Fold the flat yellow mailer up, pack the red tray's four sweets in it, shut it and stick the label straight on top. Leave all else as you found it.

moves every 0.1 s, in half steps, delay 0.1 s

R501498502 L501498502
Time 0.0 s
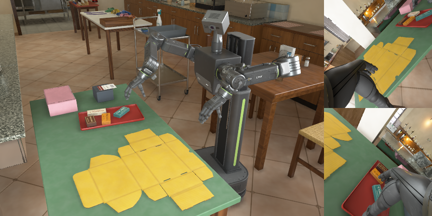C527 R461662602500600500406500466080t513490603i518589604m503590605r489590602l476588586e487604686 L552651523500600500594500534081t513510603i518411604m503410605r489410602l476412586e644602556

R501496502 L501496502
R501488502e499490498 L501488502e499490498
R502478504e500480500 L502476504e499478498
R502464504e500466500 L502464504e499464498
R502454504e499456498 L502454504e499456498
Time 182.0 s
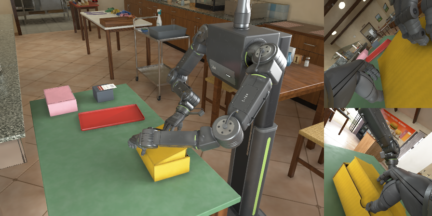C527 R511671511482596479437473427058t513506605i517577606m503577605r490572603l477571593e519638612 L473680502488597523546526415036t515485604i518437605m503437605r489436602l477434592e555623450

R508528502m501498500l500504499 Lt499500500
R505526502
R503520501i500498500m501497500 Lt499499500
R503508501m501496500e496496497 L500498500
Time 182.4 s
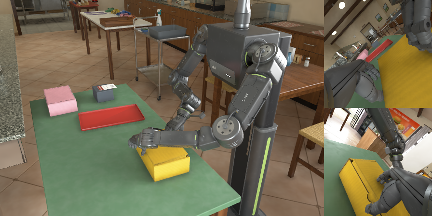C527 R512675512485597483435477427062t513503604i518577605m503579605r490577603l477578591e520639611 L473680502488597523546526415036t514485605i518437605m503437605r489436602l477434592e555623450

R503484501e489494497 L488498495t499500500
R503464501i500501500e485492494 L479500491t499500500
R500466500i500501500m500499500 L480500493
R500478500m499501500
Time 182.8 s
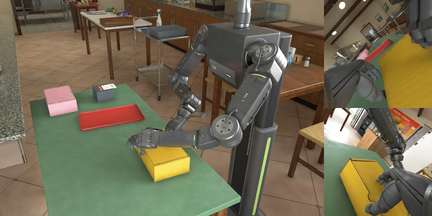C527 R512674512485597483435477427060t513503604i518576605m504575605r490577603l477578591e519639611 L472680502488596523546526415035t513485605i518437605m503437605r489436602l477434592e554623451

hold
L503498501498500501500
Rm500501500
hold
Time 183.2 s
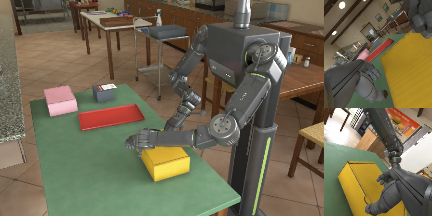C527 R512671512485597483435477427061t513503604i518576605m503576605r490577603l477578591e519638611 L470680501488597523546526415035t513485605i518437605m503437605r489436602l477434592e552623452

hold
R488480507500502500500 L497474495
R478462519497502499500t500502500i500498500m500498500r500498500l500498501 L498448488500498500500t500501500i500499500m500499500r500499500l500499500
R473458555480496484500t500506500 L513418473501494502500
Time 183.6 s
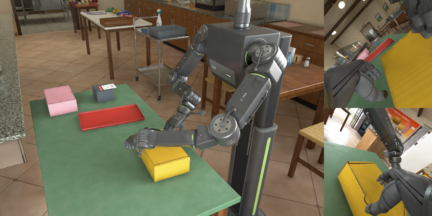C527 R512671512485597483435477427061t513503604i518576605m503576605r490577603l477578591e518638611 L470679501487597523546526415035t513485605i518437605m503437605r489436602l477434592e552622451

R477468592462486468500t500503500m500498500r500499500l500497501 L537404459503488501500t500502500i500497500m500497500r500498500l500498500
R482480621449480457500t500505500i500497500m500498500r500498500 L573412447504484503500m500498500
R484484634446480454500t500511500i500494500m500496500r500497500l500498500 L602432440504478503500t500502500m500498500r500498500l500498500
R478488637448486455500t500502500i500499500m500499500 L621452434504476503500t500503500i500498500m500498500r500497500l500498500
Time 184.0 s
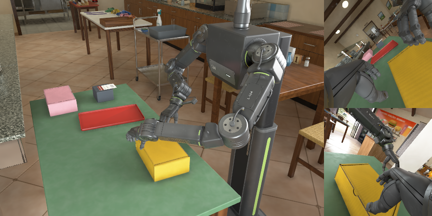C527 R507665524501594466436474428055t513507604i518574605m503574605r490575603l477575592e517626632 L475664495485596522551527418039t513486605i518435605m503435605r489434602l477432592e560616440

R473490635453490459500t500507500i500497500m500497500r500496500l500498500 L630464430506474503500i500498500m500498500l500498500
R466490634460496465500t500496500i500499500 L630474425506474503500t500503500i500497500m500497500r500497500l500497500
R460492636465502469500t500498500i500497500m500497500l500497500 L628484422506474503500
R450490639472510477500m500497500r500498500 L627492420505472502500t500504500i500496500m500497500r500497500l501497500
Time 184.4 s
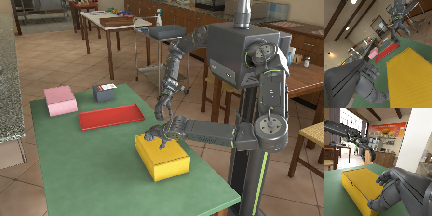C527 R504662546525577442434470431045t513513604i518570605m503571605r490571603l477573592e523604653 L496657483479595522562530428044t513489605i518432605m503432605r489432602l476430592e584609425

R443488638478518485500t500501500i500497500r500498500l500497500 L623498420505472502500t500502500i500498500
R439488640486524491500t500503500i500498500m500499500r500497500 L606500431504476503500t500503500i500497500m500497500r500497500l500498500
R439490640494530497500t500511499i500495500m500498500r500497500l500497500 L581500445503482501500
R440492642502536504500t500501500i500499500m500499500 L547502465500490500500
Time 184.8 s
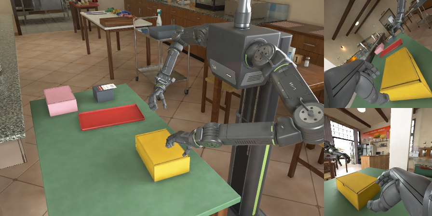C527 R494660570528565429425469441044t513511604i518567605m503569605r490569603l477570592e527590660 L516656469474594521572534440050t512492605i518429605m503429605r489429602l477427592e608596420

R441494643509540509500t500509499i500494500m500496500r500497500l500497500 L523500483
R440496646518542513500t500498500i500499500m500498500
R442494650525544516500t500503500i500498500m500499500r500497500l500497500
R447492654530544518500t501509498i500494499m500497499
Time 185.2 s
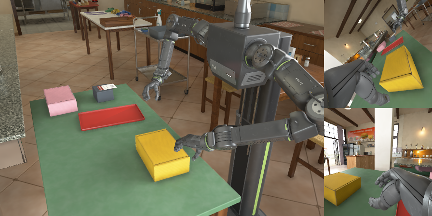C527 R483658594511567427415468458033t513518604i518563605m503566605r490565603l477567592e517570657 L522656465473594520575534443052t512493605i518428605m503428605r489428602l477426592e613590420

R449492655534542520500t500500501i500498500m500496500r500497500l500497500
R452492655539538522500t500504500i500496500m500497500
R454492655546536523500t499496501i500500501r500497500l500498500
R456490654551534523500t499500500i500499500l500498500 L500500500
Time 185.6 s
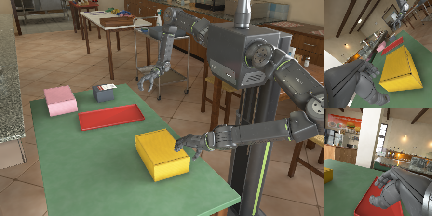C527 R473657620486580441410464473028t513521604i518560605m503562605r490562603l477563592e515561654 L522656465473594520575534443052t512493605i518428605m503428605r489427602l477426592e613590420

R460492649553530522500t500505499i500497499m500498500r500498500l500498500e500482496
R467492629555524522500t500499500i500499499e500486496
R476492602554520521500t500501500i500499500m500499500e501490497
R486494562540514515500t500497501i500501501m500498501e502494499
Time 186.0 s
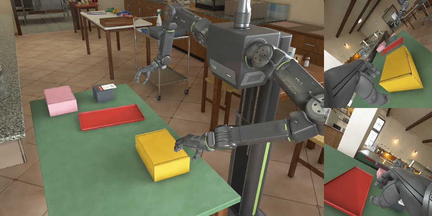C527 R464656646467589470411459478023t513523604i518557605m503561605r490560603l477561592e515557653 L522656465473594520575534443052t512493605i518428605m503428605r489427602l477426592e613591420

R495498532m500498500
Ri500501500
hold
hold
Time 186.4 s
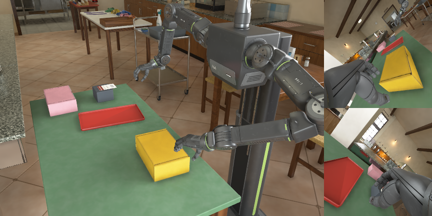C527 R462655655459591488413458476026t512520605i518558606m503559605r490560603l477561592e515556653 L522656465473594520575534443052t512493605i518428605m503428605r489427602l477426592e613591420

hold
hold
R504500498
L504500498
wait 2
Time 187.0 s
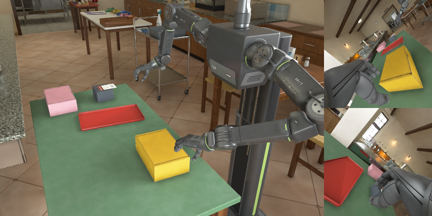C527 R462656655459591488413458476026t512520605i518559605m503559605r490560603l477561592e516556653 L522656465473594520575534443052t512493605i518428605m503428605r489427602l477426592e613591420

R502498499
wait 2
Rt500499500i500501500
Rt500493501i500509502m500505501r500495498l500499500
Rt500482501i501518502m501515502r501481487l502488496
Rt500474499i502526499m501525501r501476472l505474483
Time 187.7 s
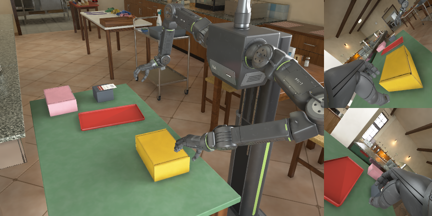C527 R462656654459591488413458476033t512517605i518564607m503561606r490557601l477561592e516556653 L522656465473594520575534443052t512493605i518428605m503428605r489427602l477426592e613591420

Rt500476498m502525499r502479460l505473467
Ri501513497m501517498r501491466l502484466
Rr501498483
Rl500501489
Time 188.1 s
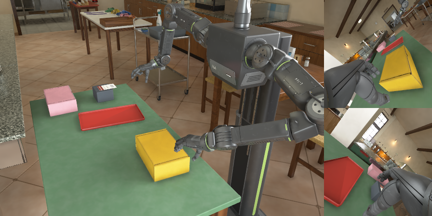C527 R462656654459591488413458476080t512491604i520588605m505588605r492533560l482532558e516556653 L522656465473594520575534443052t512493605i518428605m503428605r489427602l477426592e613591420

Rm500501500r500500498
Rr500501497l501500497 B500498501
B499491504
B498480509
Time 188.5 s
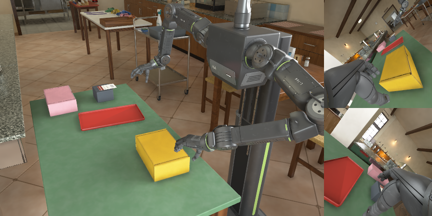C527 R462655654459591488413458476080t512490603i520589604m505589605r492533556l482533551e515556653 L522656465473594520575534443052t512493605i518428605m503428605r489427602l477426592e613591420

L501498506 B497468514
B496458519
B495449523
L499498507500500500500 B495444525
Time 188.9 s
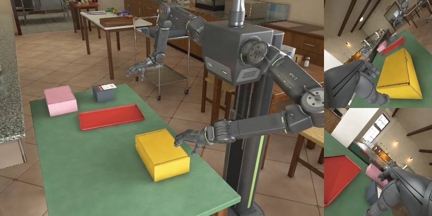C527 R452655663460591487414458472080t512490603i520589604m505589605r492534555l482533550e508556663 L522656476472594519577534447052t512493605i518428605m503428605r489427602l477426592e615590433

L501498502 B495442526
B495442527
B496444526
B496449523
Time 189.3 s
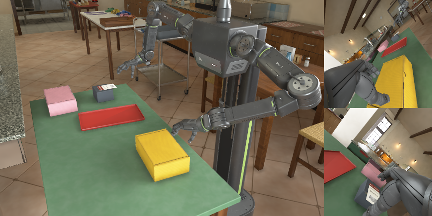C527 R435656676461591483416458465080t512490603i520589604m505589605r492534555l482533550e491556679 L520656496470594517582534453052t512493605i518428605m503428605r489427602l477426592e616591459

B496457519
B497466515
B498477511
B499489506
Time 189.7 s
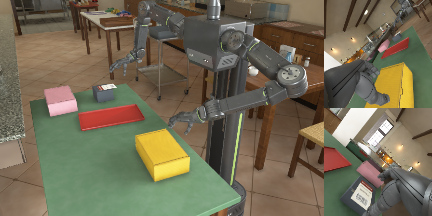C527 R423656684462591481418458460080t512490603i520589604m505589605r492534555l482533550e477556691 L517656509470594515584534458052t512493605i518428605m503428605r489427602l477426592e615590479

hold
hold
hold
hold
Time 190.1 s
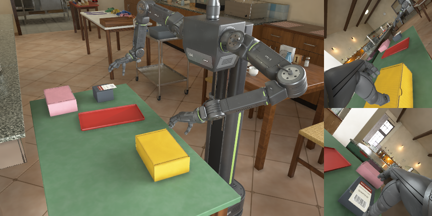C527 R422655683462591481419458460080t512490603i520589604m505589605r492534555l482533550e475555693 L518656509469594515584534458052t512493605i518428605m503428605r489427602l477426592e615590482

hold
hold
hold
R504498498
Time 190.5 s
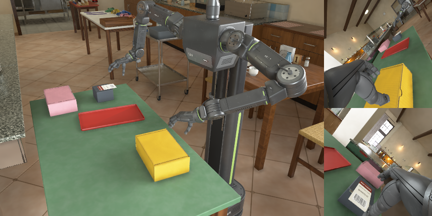C527 R422656684462591481419458460080t512490603i520589604m505589605r492534555l482533550e475556693 L517656510470594515584534458052t512493605i518428605m503428605r489427602l477426592e615590482

hold
hold
hold
hold
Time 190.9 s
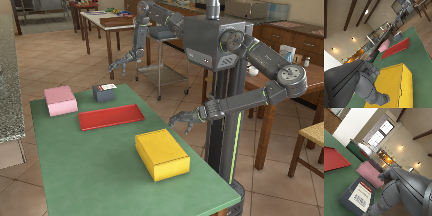C527 R422656684462591481419458460080t512490603i520589604m505589605r492534555l482533550e475556693 L517656509469594515584534458052t512493605i518428605m503428605r489427602l477426592e615590482

hold
hold
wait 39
R507510505496500509500t500508501i500493501m500495500
R512524509490500519500t500511501i500489501m500492500
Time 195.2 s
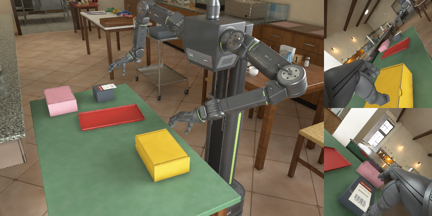C527 R422656684462591481419458460080t512490603i520589604m505589605r492534555l482533550e475556693 L517656509469594515584534458052t512493605i518428605m503428605r489427602l477426592e615590482

R518544517484498534500t500515501i500486501m500488500
R520558521480498543500t500513500i500488500m500488500
R516568516477498549500t500512500i500489500m500488500
R508572511476500552500t500514500i500489500m500488500
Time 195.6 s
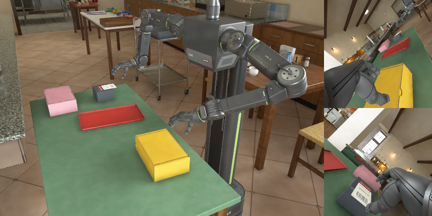C527 R424663686446579472430439464055t512506604i520573606m505576605r492534555l482533550e479569699 L517656509469594515584534458052t512493605i518428605m503428605r489427602l477426592e615590482

R501572502474500553500t500508500i500489500m500488500
R493568495475500550500t500507500i500489500m500488500e574688481
R481552485482502537500i500494500m500490500e556654465
R469532480489502522500t500505500i500494500m500495500e532604462
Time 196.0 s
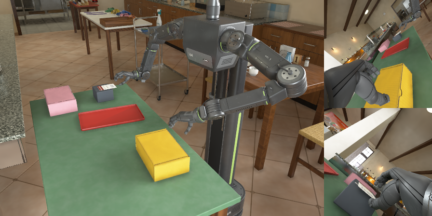C527 R422674686425554461452416475031t512517605i520560606m505562605r492534555l482533550e491600702 L517656510469594515584534458052t512493605i518428605m503428605r489427602l477426592e615590482

R464512481495502512500i500496500m500495500e512556471
R468500483t500504500i500494500m500495500e500526484
Rt500504500i500494500m500495500e499508494
Rt500505500i500494500m500495500
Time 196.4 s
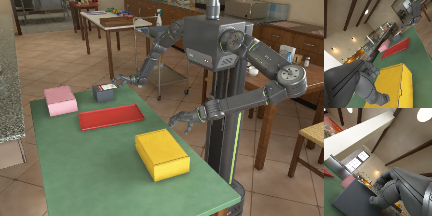C527 R416677683421547459459412478020t512521605i520554606m505555605r492534555l482533550e494614697 L517656509469594515584534458052t512493605i518428605m503428605r489427602l477426592e615591482

R500498500t500505500i500494500m500495500
Rt500505500i500494500m500495500
Rt500505500i500494500m500495500
Rt500505500i500494500m500495500
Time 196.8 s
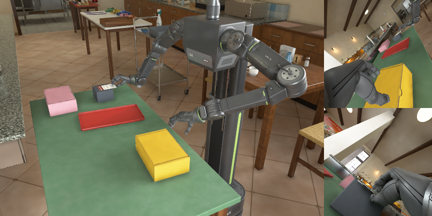C527 R416677683421547460459412479008t512527605i520547606m505549605r492534555l482533550e494614696 L517656509469594515584534458052t512493605i518428605m503428605r489427602l477426592e615591482

Rt500505500m500495500
Rt500505500m500495500
Rt500503500i500497499m500498500
Rt501513495i498492497m500495497r500500499l500500499
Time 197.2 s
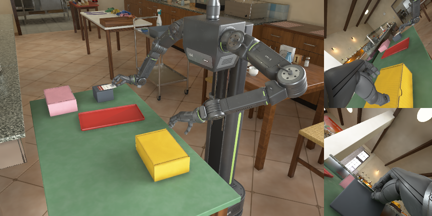C527 R416677683421547460459412479001t512530605i520543606m505544606r492534555l482533550e494614696 L517656509469594515584534458052t512493605i518428605m503428605r489427602l477426592e615591482

Rt503525488i496486494m499490493r500500497l500500498
Rt505533481i494482491m499486490
Rt505531482l501500498
Rt505529483r500500498l501500498
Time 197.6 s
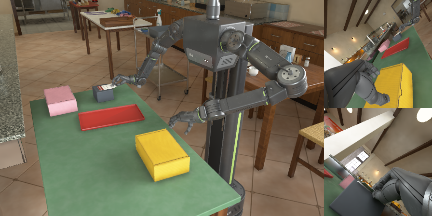C527 R416676682421546460459411479000t512533604i519541605m504542604r492534553l482533548e494614696 L517656509469594515584534458052t512493605i518428605m503428605r489427602l477426592e615591482

Rm500487492r500500498
Rt504528484r500500498l500500498
R499496498r500500498l500500498 L499500503t500499500i500501500m500501500r500501500l500501500
R492486493e503488510 L495500503499502498500
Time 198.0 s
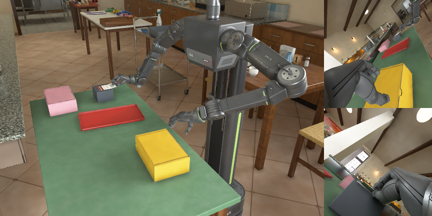C527 R416676683421546459459411479000t513534604i520542605m505542604r492534551l483533546e494614696 L517656509469594515584534458052t512493605i518428605m503428605r489427602l477426592e615591482

R484470491i494482491m499488492r500500498l500500498e500474516 L488500507498506496500t500498500r500503500l500502500
R475454486 L480498509496510497500t501489499i500506500m500503500r500502500
R469442485 L473500510495512496500t500497500i500504500m500504500r500503500l500503500
R468436483r500501499l500501499 L472500511495512496500t501490499i500506500
